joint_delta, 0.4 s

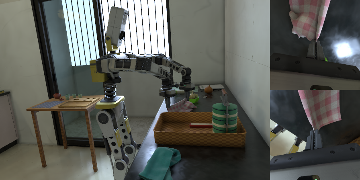R joints 90 21 -112 94 88 -68 20, 427 -61 59, 0 0 -100, 81 -58 0, 2. L joints 86 18 -109 61 97 -70 -83, 554 125 57, 1 -1 -100, -82 58 -1, 2. Torso joints 485. Base. Camera 605 -1472 495, -27 94 -21, 96 26 -9

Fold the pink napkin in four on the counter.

R475470489530460514574498 L491560484594469523541498
